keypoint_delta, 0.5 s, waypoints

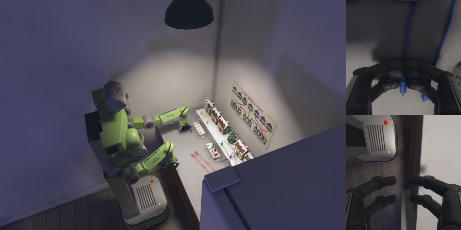R -115 1484 902, 0 100 0, 94 0 35, 20, tips 19 -18 131, 18 18 131, -18 19 131, -18 -19 131. L 4 1534 1313, 0 100 1, 93 0 38, 0, tips 18 8 132, 18 -7 132, -18 -13 131, -18 14 131. Base. Camera 1532, -5 71 70, 100 7 0

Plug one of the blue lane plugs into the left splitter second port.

R500500500i500500500m500501500r500500500 L500502500504500502496500498t500479482i500529473m500530477r500471478 B500500500
